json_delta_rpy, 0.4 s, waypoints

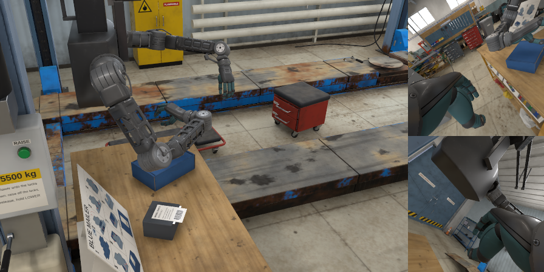R 239 26 1017, -61 50 -62, -48 39 79, 32, tips 15 23 124, 21 71 125, 4 71 126, -12 72 122. L 575 165 1049, -9 -1 -100, -12 99 0, 43, tips 15 -18 124, 21 -76 126, 4 -76 126, -13 -77 122. Base. Camera 77 -1595 1879, 19 84 -51, 98 -22 1

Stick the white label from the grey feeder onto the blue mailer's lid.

{"right": {"position": {"x": 0.7, "y": -0.6, "z": 0.2}, "rotation": {"roll": 0.0, "pitch": 0.0, "yaw": -0.1}, "grip": 0.33, "thumb": {"thumb_x": 0.2, "thumb_y": 0.2, "thumb_z": 0.1}, "index": {"index_x": 0.0, "index_y": -0.1, "index_z": -0.6}}, "left": {"position": {"x": 0.6, "y": -0.6, "z": 0.3}, "thumb": {"thumb_x": 0.0, "thumb_y": 0.0, "thumb_z": 0.6}, "index": {"index_x": 0.0, "index_y": -0.2, "index_z": 0.0}, "middle": {"middle_x": 0.0, "middle_y": -0.1, "middle_z": 0.0}, "ring": {"ring_x": 0.0, "ring_y": 0.7, "ring_z": 0.0}}, "base": {"forward": 14.4, "left": -124.6, "turn_left": 3.3}}
